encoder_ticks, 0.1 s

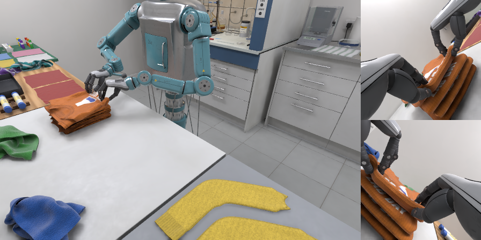R joints 49 37 -85 114 -33 -62 89, 511 -68 913, 63 16 -76, 73 22 65, 5, tips 15 34 124, 21 55 126, 4 55 127. L joints 17 27 -40 115 -1 -33 27, 500 58 911, 55 -28 -79, -65 44 -61, 6, tips 17 -33 125, 21 -54 127, 4 -55 125. Torso joints 329. Base. Camera 846 968 1364, -57 -62 -54, -73 68 0
2606,2472,1086,3347,1673,1348,3062,5,15,34,124,21,55,126,4,55,127,2242,2360,1597,3352,2036,1677,2352,6,17,-33,125,21,-54,127,4,-55,125,329,0,0,2048

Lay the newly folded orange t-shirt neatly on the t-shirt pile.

2609,2475,1089,3359,1680,1342,3055,46,15,14,124,21,77,126,4,76,126,2245,2363,1598,3366,2040,1665,2351,48,15,-13,125,21,-81,126,4,-76,125,329,0,0,2048
